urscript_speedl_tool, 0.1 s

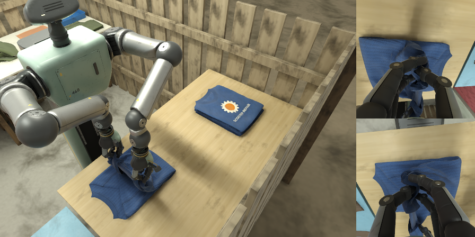R -312 932 672, -1 100 0, 64 0 77, 3, tips 0 -7 142, 23 -6 142, 0 13 147, -23 -1 146. L -171 932 553, -8 99 -10, -64 -13 -76, 3, tips 0 7 143, 23 13 139, 0 -14 147, -23 -2 145. Base. Camera 1056, -1 72 69, 100 2 0

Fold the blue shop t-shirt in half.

speedl(in_tool([-0.004, -0.067, 0.052, 0.00, 0.00, 0.00]), a=5) # right
rq_move(255) # right
set_thumb([0.000, 0.000, 0.000]) # right
set_index([0.000, 0.000, 0.000]) # right
set_middle([0.000, 0.000, 0.000]) # right
set_ring([0.000, 0.000, 0.000]) # right
speedl(in_tool([0.001, 0.062, 0.061, -0.11, -0.02, 0.00]), a=5) # left
rq_move(255) # left
set_thumb([0.000, 0.000, 0.000]) # left
set_index([0.000, 0.000, 0.000]) # left
set_middle([0.000, 0.000, 0.000]) # left
set_ring([0.000, 0.000, 0.000]) # left
set_base([0.000, 0.000, 0.00])
